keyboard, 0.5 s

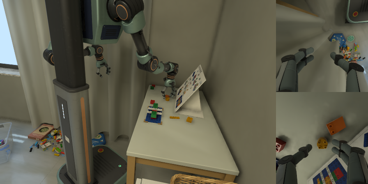R 267 532 1169, 0 100 0, 89 0 46, 52, tips 0 -35 145, 12 34 146, -12 34 146. L -260 434 1333, 16 94 32, -71 33 -63, 43, tips 0 31 145, 12 -30 147, -12 -30 147. Base. Camera 569, 2 40 92, 100 -6 0

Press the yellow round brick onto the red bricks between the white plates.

R> a1 f9 x7 thumb 0 5 0 index 0 -5 0 middle 0 -5 0
